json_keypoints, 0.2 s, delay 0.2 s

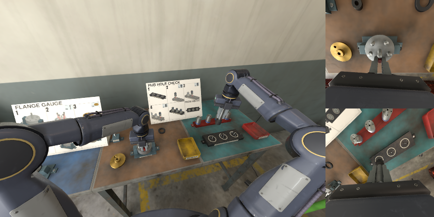R 485 -380 186, 0 0 -100, -39 -92 0, 15. L 402 52 73, 0 0 -100, 3 -100 0, 10. Base. Camera 60 -10 584, 80 -8 -60, -10 -99 0
{"right": {"points": [484.6, -380.1, 305.8, 491.7, -364.0, 185.8, 478.0, -396.7, 185.8]}, "left": {"points": [402.0, 52.2, 192.6, 402.5, 37.0, 72.6, 401.6, 67.3, 72.6]}, "base": [0.0, 0.0, 0.000]}

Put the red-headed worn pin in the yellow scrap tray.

{"right": {"points": [484.5, -380.1, 306.7, 488.7, -371.1, 186.7, 480.9, -389.5, 186.7]}, "left": {"points": [402.2, 52.2, 251.1, 402.7, 41.8, 131.1, 402.1, 62.0, 131.1]}, "base": [0.3, -0.2, 0.000]}
